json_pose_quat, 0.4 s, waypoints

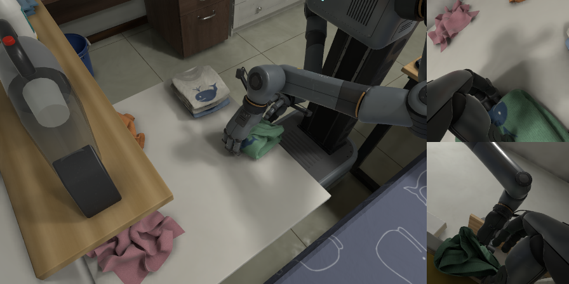R 391 26 752, 95 20 -24, 24 4 97, 49, tips 17 14 124, 26 79 125, 6 81 125, -15 79 121. L 506 40 765, -27 -5 -96, -95 -14 27, 50, tips 17 -14 124, 27 -80 125, 6 -81 125, -16 -81 121. Base. Camera 881 426 1496, -33 -47 -82, -81 58 0
{"right": {"position": [0.391, 0.026, 0.752], "rotation": [0.384, 0.499, 0.610, 0.480], "gripper": 0.049, "thumb": [0.017, 0.014, 0.124], "index": [0.026, 0.079, 0.125], "middle": [0.006, 0.081, 0.125], "ring": [-0.015, 0.079, 0.121]}, "left": {"position": [0.506, 0.040, 0.765], "rotation": [0.107, 0.748, -0.649, -0.088], "gripper": 0.050, "thumb": [0.017, -0.014, 0.124], "index": [0.027, -0.080, 0.125], "middle": [0.006, -0.081, 0.125], "ring": [-0.016, -0.081, 0.121]}, "base": [0.000, 0.000, 0.000]}

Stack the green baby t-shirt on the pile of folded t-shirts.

{"right": {"position": [0.393, 0.027, 0.756], "rotation": [0.382, 0.501, 0.615, 0.474], "gripper": 0.042, "thumb": [0.017, 0.019, 0.123], "index": [0.026, 0.075, 0.125], "middle": [0.006, 0.077, 0.124], "ring": [-0.015, 0.072, 0.121]}, "left": {"index": [0.026, -0.080, 0.125], "middle": [0.006, -0.080, 0.125]}}
